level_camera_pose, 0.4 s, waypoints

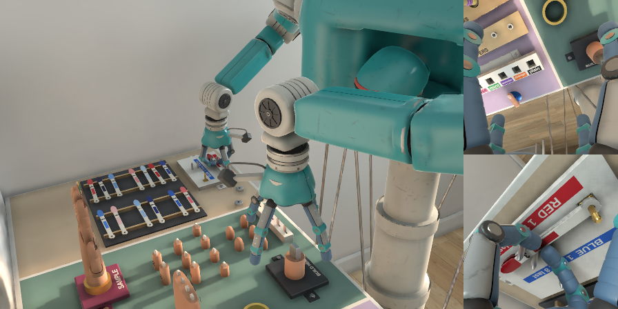R -68 653 1165, -4 100 9, -90 0 -43, 5, tips 0 -9 112, 86 0 116, 0 10 111, -87 0 116. L 66 455 584, 0 100 0, -72 0 69, 126, tips 0 73 123, 73 0 123, 0 -73 123, -73 0 123. Base. Camera 666, -2 47 88, 100 4 0
R483663541496600509410500457005t500500500i500500500m500500500r500500500 L517614396500600500428500569126t500500500i500500500m500500500r500500500 B500500500

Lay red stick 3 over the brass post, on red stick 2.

R483663541496600509410500457013t500496500m500504500
